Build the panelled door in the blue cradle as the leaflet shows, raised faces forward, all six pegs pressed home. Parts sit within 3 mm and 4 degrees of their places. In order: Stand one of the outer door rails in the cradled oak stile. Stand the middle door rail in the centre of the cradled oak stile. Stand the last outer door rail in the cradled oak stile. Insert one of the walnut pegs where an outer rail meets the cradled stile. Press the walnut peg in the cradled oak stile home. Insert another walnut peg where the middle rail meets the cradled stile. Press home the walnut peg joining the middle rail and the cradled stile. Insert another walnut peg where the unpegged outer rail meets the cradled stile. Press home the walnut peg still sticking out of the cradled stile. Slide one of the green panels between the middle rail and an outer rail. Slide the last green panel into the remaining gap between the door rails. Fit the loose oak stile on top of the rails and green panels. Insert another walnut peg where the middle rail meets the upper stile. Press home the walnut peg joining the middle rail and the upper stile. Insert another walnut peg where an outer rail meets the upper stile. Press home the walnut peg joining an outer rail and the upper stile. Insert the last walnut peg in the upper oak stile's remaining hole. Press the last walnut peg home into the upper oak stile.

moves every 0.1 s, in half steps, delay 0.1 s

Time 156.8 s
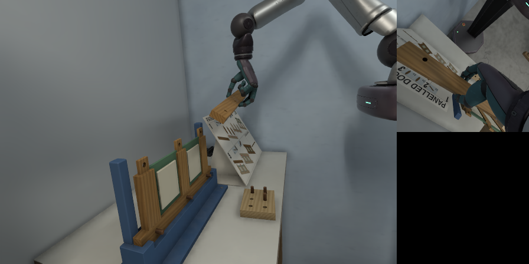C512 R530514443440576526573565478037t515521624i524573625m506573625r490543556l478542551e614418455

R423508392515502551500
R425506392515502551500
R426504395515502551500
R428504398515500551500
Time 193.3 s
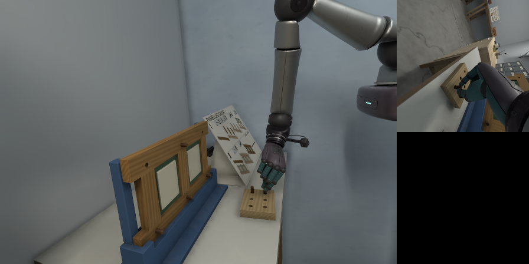C512 R546583408454589503493499400000t515536625i517556626m507545565r490541558l478541552e570451412

R501468503499500502500
R500452506502496511500
R496444511507494522500
R489442517511490532500
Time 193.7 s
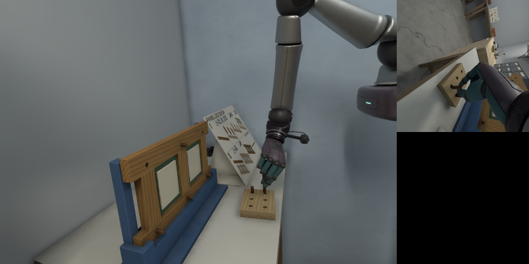C512 R545578408452588503494500400000t515536625i517556626m507545565r490542558l478541552e571448412

R483444521515490540500e515472493
R479448522515488544500
R476452523516490547500
R472454524518490549500
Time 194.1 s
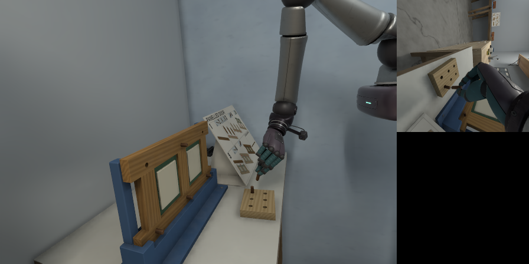C512 R542569411435576506499506400000t515536625i517556626m507545565r490542558l478541552e574442411

R472456524518492549500
R471458521520492548500
R469462518520492548500
R468462516521494546500
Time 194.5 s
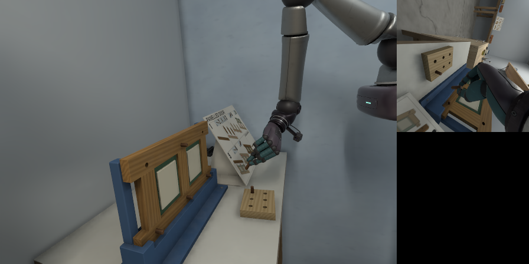C512 R536562415417556509501516401000t515536625i517556626m507545565r490542558l478541552e574442412

R467464513521494546500
R466464511521496546500
R467464509523496547500
R463462507523498547500
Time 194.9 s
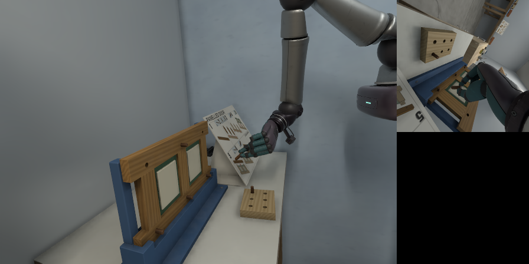C512 R529555417405529511498529404000t515536624i517556626m507545565r490542558l478541552e573445411

R464462505523500547500
R463464503523500547500
R463464501523502547500
R461464500525502548500
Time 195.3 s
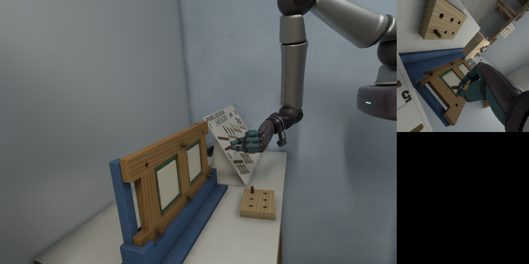C512 R523548417401503513489539409000t515536624i517556626m507545565r490542558l478541552e571448410

R460464498525504546500
R458464497525504546500
R458466499524504543500
R454470502522504538500t503509498r500501500
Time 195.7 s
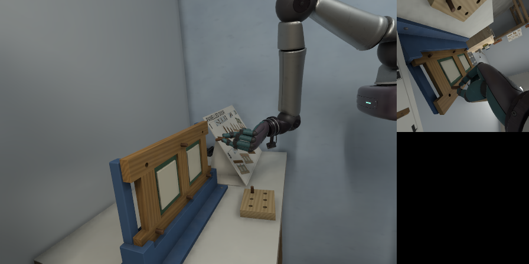C512 R516541417404477513477547415000t515536624i517556626m507545564r490542558l478541552e569453407

R453474506516504530500
R464482505511504521500
hold
hold
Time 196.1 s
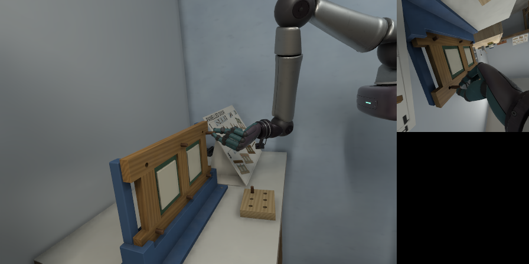C512 R510538418408463513468550419000t517536625i517556626m507545564r490543558l478541552e568456406

R500496500
hold
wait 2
Rt500509497
hold
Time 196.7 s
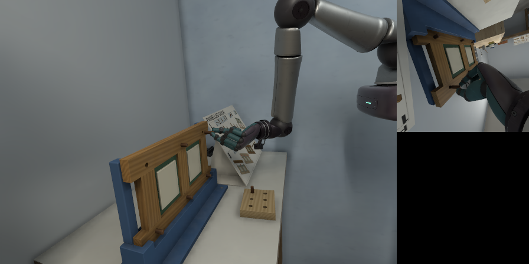C512 R510538417408462513468550419000t517536625i517556626m507545564r490543558l478541552e568456406

hold
R503500503501498503500
R503500503502494505500
R502500505503494508500
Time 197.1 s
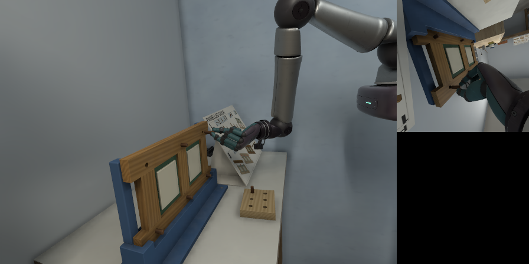C512 R510538418409461512468550419000t516536625i517556626m507545564r490543558l478541552e567457407

R500500504503492508500
R499500504
R494498504
R493498506
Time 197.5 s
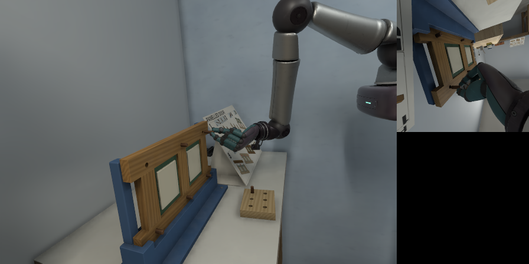C512 R509538418410458508469550419000t516536625i517556626m507545564r490543558l478541552e567459407

R492498505
R492498505
R492498505
hold
